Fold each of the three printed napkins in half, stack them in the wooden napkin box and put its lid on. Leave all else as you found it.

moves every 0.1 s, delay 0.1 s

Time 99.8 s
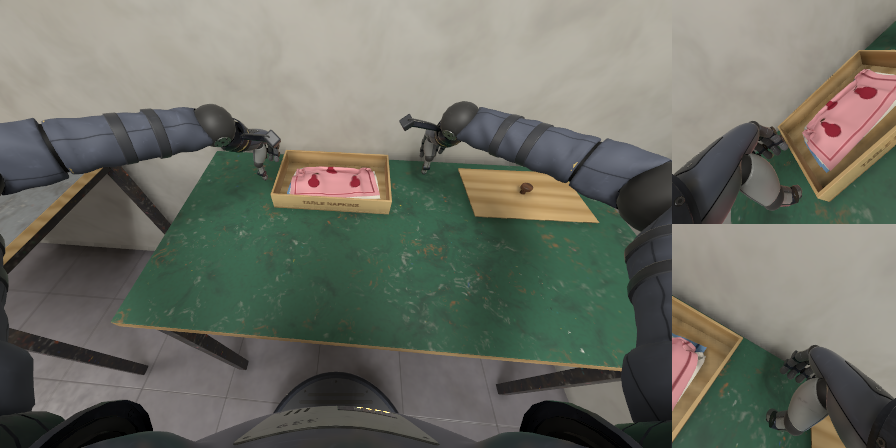C552 R570612398501600505521495598055t515512624i521581625m504581625r487583622l472585609e609554302 L453605383502600509474509404055t515488625i521419625m504418625r487418621l472416609e387542299 E500552

R556501495498503500500e520499482 L476493471499506500500
R556499496498504500500 L476492472499506500500
R555499496499504500500 L475492472499505499500
R555500496499503500500 L475491472500505499500
R556500495499503500500 L475492472500505500500
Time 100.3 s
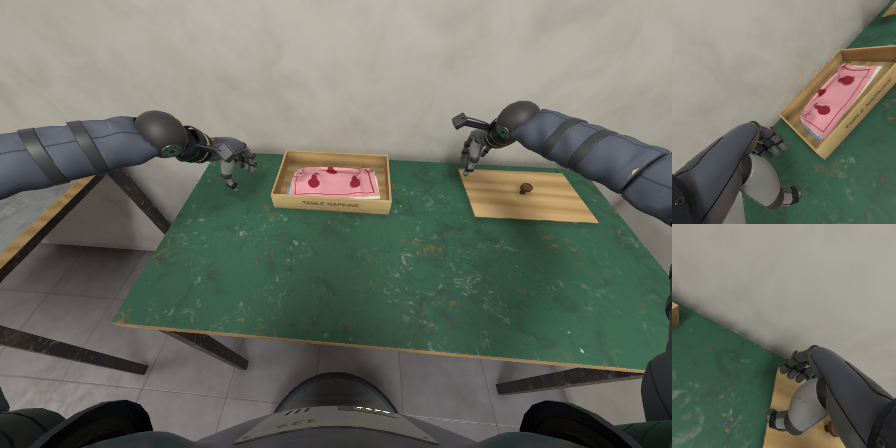C552 R600612396501600502527498596055t515512624i521581625m504581625r487583622l472585609e618554294 L439601368503600508465509407055t515488625i521419625m504418625r487418621l472416609e373542282 E500552

R555500495499504500500 L476492472500506500500
R552502495499503500500e506499494 L479493475499505500500
R548504496499502500500 L483495480499504500500
R542508497500502500500 L489497488
R537513497 L494498494
